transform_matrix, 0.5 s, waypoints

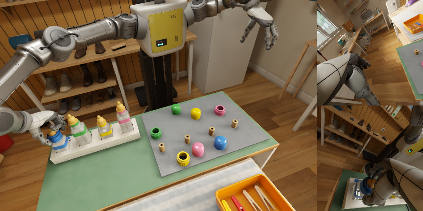R 486 -685 954, 0 0 -100, -84 54 0, 58, tips 13 14 134, 26 87 135, 7 87 136, -11 44 71. L 530 241 1096, 0 0 -100, -96 -29 0, 104, tips 9 10 133, 25 -112 135, 7 -113 135, -11 -113 131. Base. Camera 1024 -445 1413, -70 26 -66, 42 90 -9
right matrix: -0.538 -0.843 0.001 0.486 -0.843 0.538 0.001 -0.685 -0.002 0.000 -1.000 0.954; gripper: 0.058; thumb: 0.013 0.014 0.134; index: 0.026 0.087 0.135; middle: 0.007 0.087 0.136; ring: -0.011 0.044 0.071
left matrix: 0.289 -0.957 0.002 0.530 -0.957 -0.289 0.004 0.241 -0.003 -0.003 -1.000 1.096; gripper: 0.104; thumb: 0.009 0.010 0.133; index: 0.025 -0.112 0.135; middle: 0.007 -0.113 0.135; ring: -0.011 -0.113 0.131
base: 0.000 0.000 0.000

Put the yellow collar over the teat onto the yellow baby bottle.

right matrix: -0.086 -0.996 -0.009 0.488 -0.996 0.086 -0.007 -0.681 0.008 0.008 -1.000 1.000
left matrix: 0.289 -0.957 0.002 0.530 -0.957 -0.289 0.002 0.241 -0.001 -0.002 -1.000 1.096
